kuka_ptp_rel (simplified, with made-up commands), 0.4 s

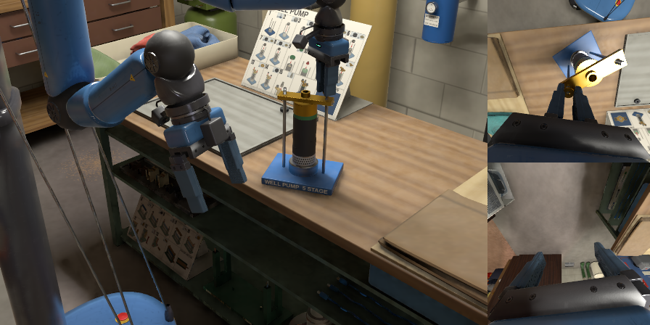R joints 54 -7 133 2 -105 -5, 292 -495 288, 24 -27 -93, 75 66 0, 94. L joints -27 49 44 0 -93 41, 633 -62 253, 1 0 -100, -24 97 0, 20. Torso joints 840. Base. Camera 156 -1302 794, 19 85 -49, 97 -23 -2

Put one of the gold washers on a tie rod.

R: PTP_REL {A1 0.10, A2 -0.09, A3 0.14, A4 0.06, A5 -0.02, A6 -0.07}
L: PTP_REL {A1 -0.05, A2 0.26, A3 -2.18, A4 -0.01, A5 1.97, A6 0.06}
L: GRIP(13.7)
